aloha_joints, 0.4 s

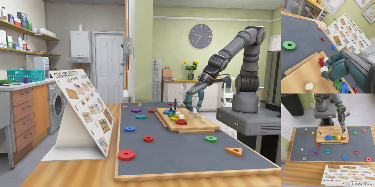R joints -74 17 -41 110 -15 25 40, 459 255 93, 0 0 -100, 99 15 0, 14, tips 12 26 105, 18 52 106, 3 53 105. Torso joints 533. Base. Camera 754 986 265, -10 -98 -14, -100 10 1
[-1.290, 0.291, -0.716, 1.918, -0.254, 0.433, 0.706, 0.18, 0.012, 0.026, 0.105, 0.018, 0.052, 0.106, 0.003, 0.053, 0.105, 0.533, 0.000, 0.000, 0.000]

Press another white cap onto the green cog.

[-1.034, 0.296, -0.682, 1.903, -0.139, 0.409, 0.508, 0.01, 0.014, 0.039, 0.101, 0.017, 0.042, 0.103, 0.003, 0.050, 0.104, 0.533, 0.000, 0.000, 0.000]
